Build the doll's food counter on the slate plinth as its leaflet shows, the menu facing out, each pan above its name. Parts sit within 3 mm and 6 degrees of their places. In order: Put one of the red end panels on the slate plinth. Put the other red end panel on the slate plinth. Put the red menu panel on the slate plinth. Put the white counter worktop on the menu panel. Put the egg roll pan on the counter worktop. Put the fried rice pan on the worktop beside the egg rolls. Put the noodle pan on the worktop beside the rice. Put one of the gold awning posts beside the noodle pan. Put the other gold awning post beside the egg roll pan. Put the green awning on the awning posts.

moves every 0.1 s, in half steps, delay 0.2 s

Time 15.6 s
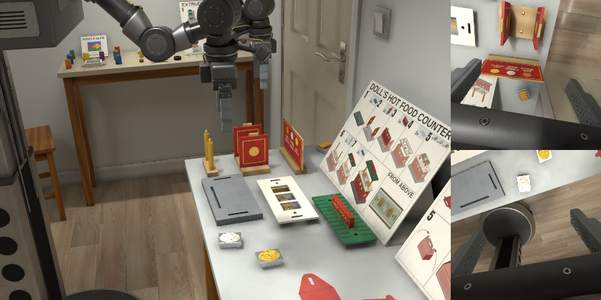C525 R499592488500600500508500400110e476502437 L526605598500600500492500600110e453575605

hold
B502500496
B507500484
B515500469
R503502495 L504502495 B522499455
B527499444
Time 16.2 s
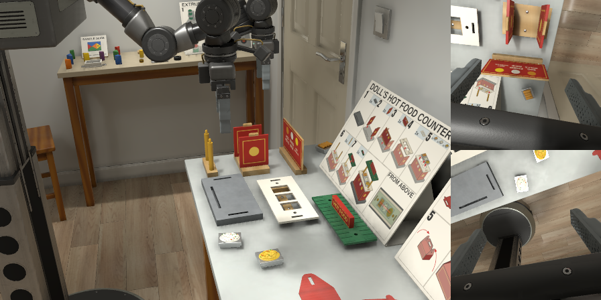C525 R498591483500600500503500400110e474502432 L531605592501600500497500600110e459575602

L504502493 B531498435
L500500496 B533498431
R496500498 B534498429
B533498432
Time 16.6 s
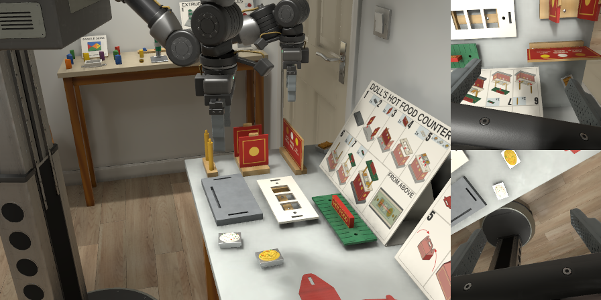C525 R497592463500600500487500401110e466502420 L547606565500600500513500599110e474575590

B529498438
B525499448
R498498504 B520499460
L497498505 B513499473
